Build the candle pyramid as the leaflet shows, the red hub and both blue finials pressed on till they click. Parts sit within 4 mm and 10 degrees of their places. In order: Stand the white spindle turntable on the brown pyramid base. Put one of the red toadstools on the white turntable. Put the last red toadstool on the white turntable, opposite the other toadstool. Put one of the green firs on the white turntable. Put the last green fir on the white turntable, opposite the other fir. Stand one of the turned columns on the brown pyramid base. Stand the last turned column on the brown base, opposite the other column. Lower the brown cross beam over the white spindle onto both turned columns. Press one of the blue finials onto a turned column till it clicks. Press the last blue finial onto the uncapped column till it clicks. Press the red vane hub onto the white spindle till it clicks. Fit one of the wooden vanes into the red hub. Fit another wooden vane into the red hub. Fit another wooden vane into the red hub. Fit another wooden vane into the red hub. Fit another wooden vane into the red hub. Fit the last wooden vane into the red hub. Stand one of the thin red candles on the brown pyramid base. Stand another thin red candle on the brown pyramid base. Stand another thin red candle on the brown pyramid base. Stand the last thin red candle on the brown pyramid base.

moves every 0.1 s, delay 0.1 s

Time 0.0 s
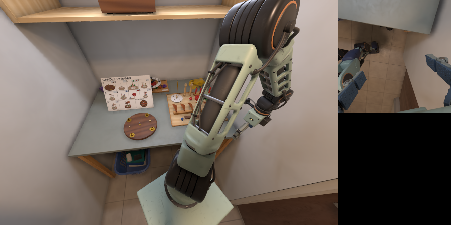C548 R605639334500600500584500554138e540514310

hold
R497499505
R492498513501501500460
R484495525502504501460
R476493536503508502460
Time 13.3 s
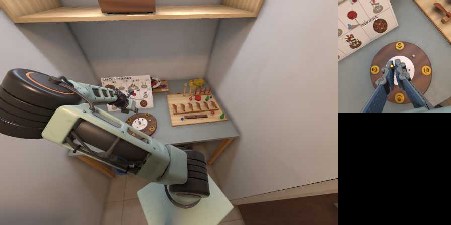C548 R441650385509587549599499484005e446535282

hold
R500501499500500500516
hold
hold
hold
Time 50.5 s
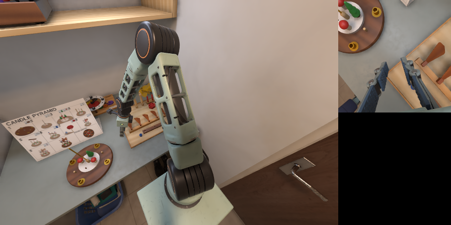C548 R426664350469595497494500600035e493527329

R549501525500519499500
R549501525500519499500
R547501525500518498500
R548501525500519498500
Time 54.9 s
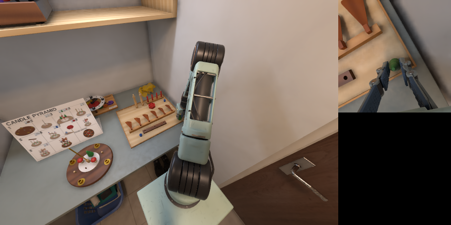C548 R524686401492597524595501530026e531540341

R486474491
R475473482
R464477476
R458484471
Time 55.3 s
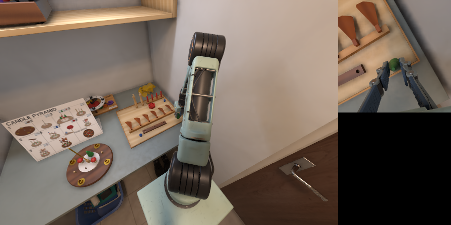C548 R518676397492597524595501530026e526532336

R456491469
R455494469
R455497470
R454498469
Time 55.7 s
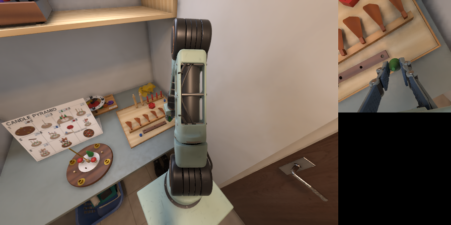C548 R497671382492597525595500530026e508523328

R455498469
R456499469
R455499469
R454499469
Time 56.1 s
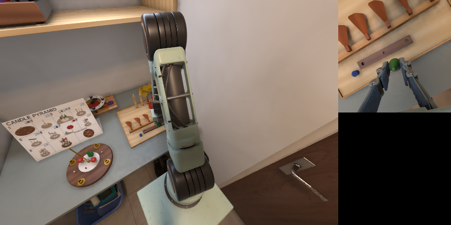C548 R480670370492597525595500530026e496521322

R455498470
R455499469
R454499468
R454499468
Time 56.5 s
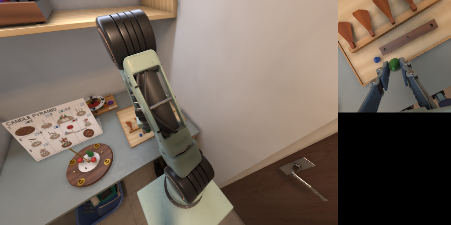C548 R458670355492597524595500530026e474520306

R454498469
R454498469
R454499468
R455499468e472510452
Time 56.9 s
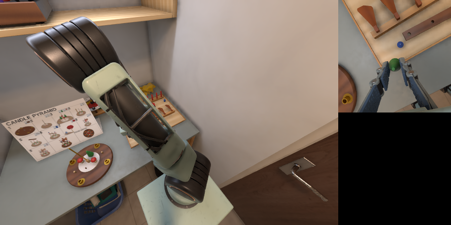C548 R439669342492597524595500530026e460522288

R455499468
R454498468
R454498469
R454499469
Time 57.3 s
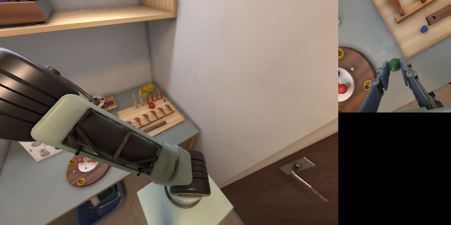C548 R419668328492597524596500530026e451528267

R455499469500500501500
R455499469
R454498468
R454499468
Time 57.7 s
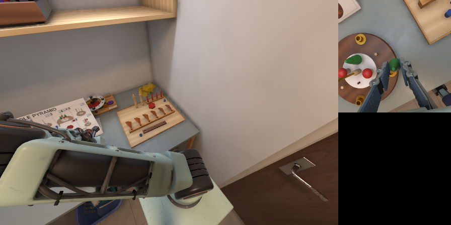C548 R402667316492597525596500529026e447534256

R455500470
R455502471
R460508475e488527484
R467514481
